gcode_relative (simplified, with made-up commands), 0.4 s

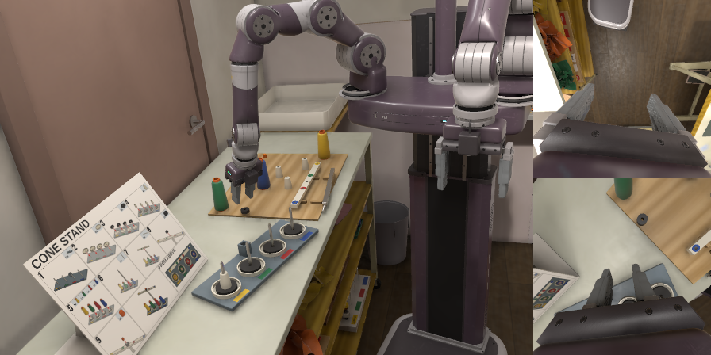R 303 -474 142, -13 -31 -94, -93 37 0, 36. L 458 181 346, 0 0 -100, 0 100 0, 94. Base. Camera 1331 353 795, -74 -53 -42, -52 84 -13

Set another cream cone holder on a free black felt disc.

T1 G91 G1 X-92.1 Y-28.1 Z-6.0 A0.2 B-0.3 C-6.2 S36.2
T2 G91 G1 X0.0 Y-0.3 Z0.0
